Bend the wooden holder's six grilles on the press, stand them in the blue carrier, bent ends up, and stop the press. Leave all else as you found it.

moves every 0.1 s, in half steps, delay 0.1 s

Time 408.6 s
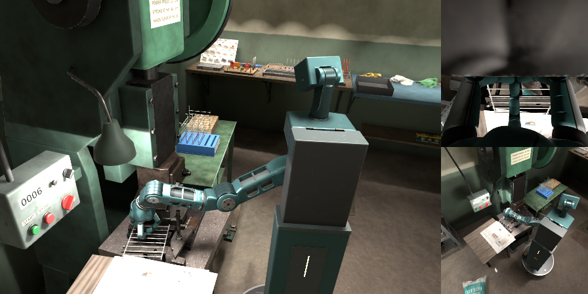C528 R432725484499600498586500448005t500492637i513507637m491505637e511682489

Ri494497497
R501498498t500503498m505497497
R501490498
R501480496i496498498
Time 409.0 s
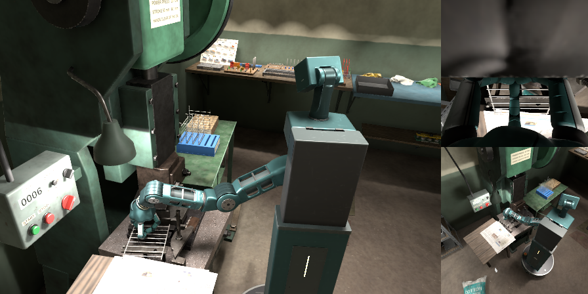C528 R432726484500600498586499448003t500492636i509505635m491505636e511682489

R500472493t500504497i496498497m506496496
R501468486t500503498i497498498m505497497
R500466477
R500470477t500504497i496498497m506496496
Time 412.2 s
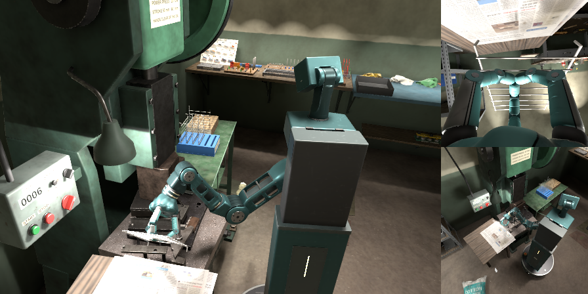C528 R457685435485547413572445459002t500492636i509505635m491505637e521698489

R602470491440510480500
R606472499440510477500
R608470506441510476500
R607470510444508475500
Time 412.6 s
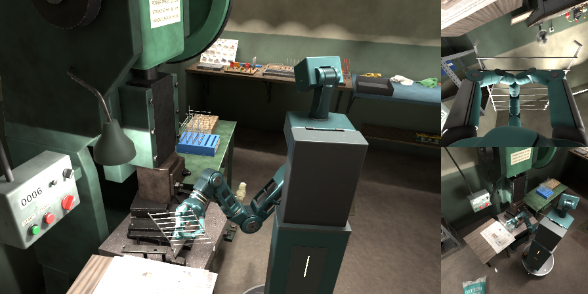C528 R479677432480507402560422483002t500492636i509505635m491505636e538714494

R600472513448506476500
R577478510462504481500
R550484507477502488500
R522492504488500493500
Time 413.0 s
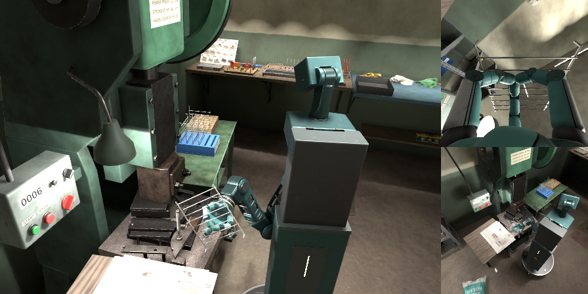C528 R499671435473475407546412510002t500492636i509505635m491505636e558724498

hold
hold
hold
hold
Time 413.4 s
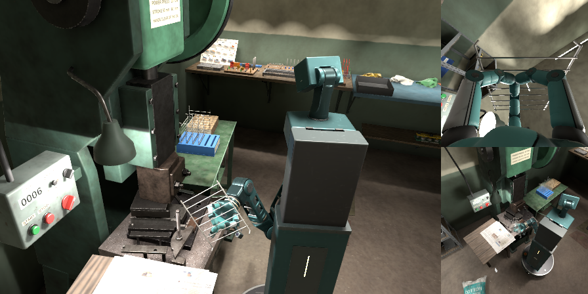C528 R502669435472471408543411515002t500492636i509505635m491505636e561725499

hold
hold
hold
hold
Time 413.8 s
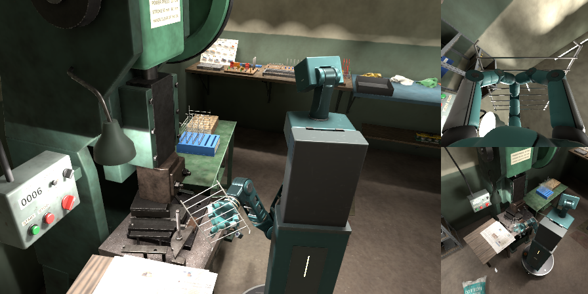C528 R502669435472471408543411515002t500492636i509505635m491505636e561725499

hold
hold
hold
B503500500
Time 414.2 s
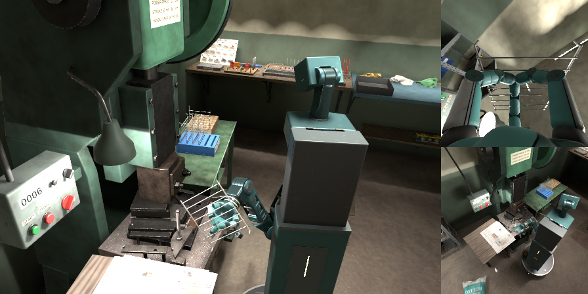C528 R502670435472471408543411515002t500492636i509505635m491505636e561725499

B508500500
B514500499
B521500499
B527500498
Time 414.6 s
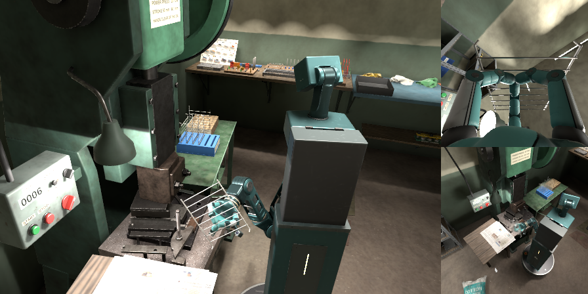C528 R502670438472471408543411514002t500492636i509505635m491505636e561725502

B533500498
B538500498
B543500497
B548500497
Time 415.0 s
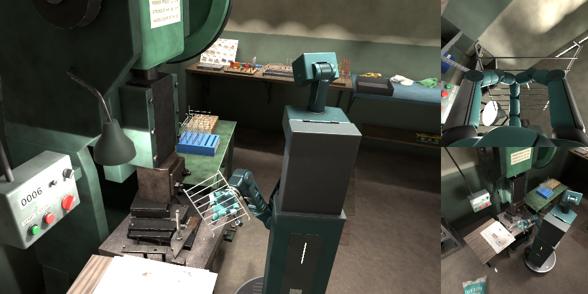C528 R503670452471471409543411514002t500492636i509505635m491505636e563725516

B553500497
B557500496
B561500496
B564500496
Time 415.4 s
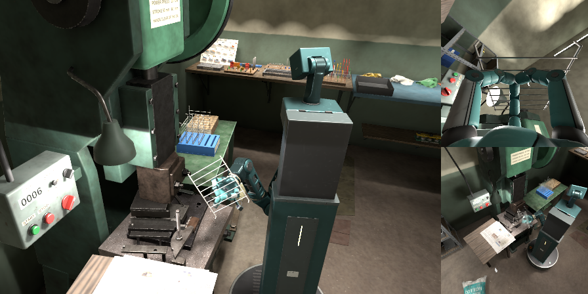C528 R504670476471471409544411514002t500492636i509505635m491505636e565725539

B567500496
B569499495
B571499495
B573500497
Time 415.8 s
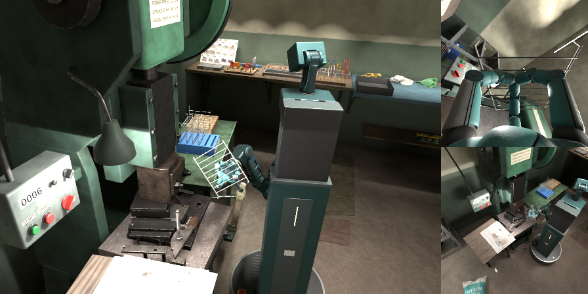C528 R506670506469471409544411513002t500492636i509505635m491505636e567725568

B574500498
B574500496
B573500495
B572500496
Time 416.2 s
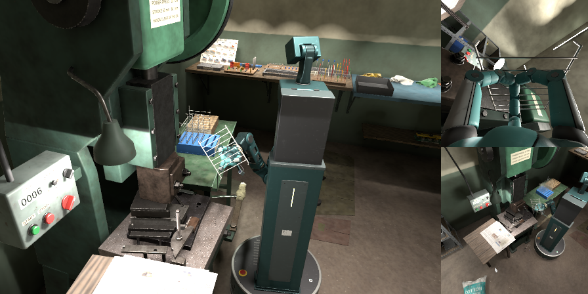C528 R509670539468471410544411513002t500492636i509505635m491505636e571725600

B570500495
B568499495
B566499496
B563500498
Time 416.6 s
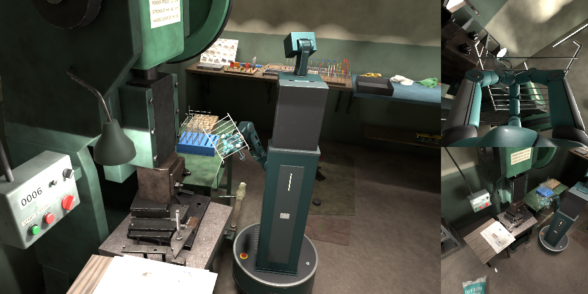C528 R512669571467471410544411512002t500492636i509505635m491505636e575725631

B560500499
B556500497
B552500496
B547500497
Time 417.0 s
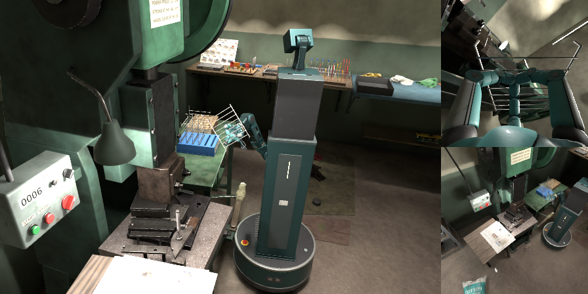C528 R515669598466471410544411512002t500492636i509505635m491505636e578725658

B541500497
B536500498
B530500498
B525500498
